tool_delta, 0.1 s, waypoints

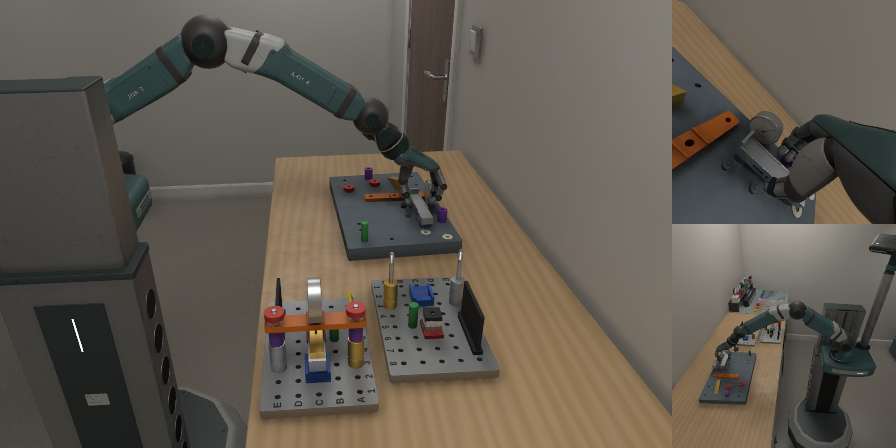R 185 520 1113, 4 100 -3, 99 -3 12, 36, tips 15 21 125, 21 72 125, 5 73 125. Base. Camera 596, -1 46 89, 100 2 0

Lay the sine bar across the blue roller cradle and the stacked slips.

R500500513500499500501t500500500i500500500m500500500 B501500500
